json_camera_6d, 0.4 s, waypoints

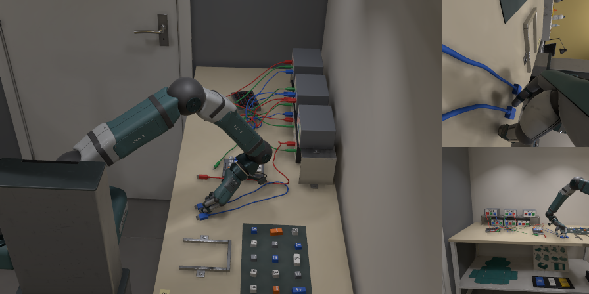R -47 178 1714, -68 42 60, -32 57 -75, 23, tips 15 20 124, 14 73 126, 7 43 74. Base. Camera 1184, 0 -80 -60
{"arm": {"position": [-0.047, 0.178, 1.714], "rotation": [0.664, 0.703, 0.256, -0.317, 0.575, -0.755], "gripper": 0.023, "thumb": [0.015, 0.020, 0.124], "index": [0.014, 0.073, 0.126], "middle": [0.007, 0.043, 0.074]}, "base": [0.000, 0.000, 0.000]}

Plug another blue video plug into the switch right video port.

{"arm": {"position": [-0.053, 0.142, 1.762], "rotation": [0.690, 0.643, 0.331, -0.185, 0.599, -0.779], "gripper": 0.023, "thumb": [0.015, 0.021, 0.124], "index": [0.016, 0.073, 0.125], "middle": [0.007, 0.044, 0.074]}, "base": [0.000, 0.000, 0.000]}
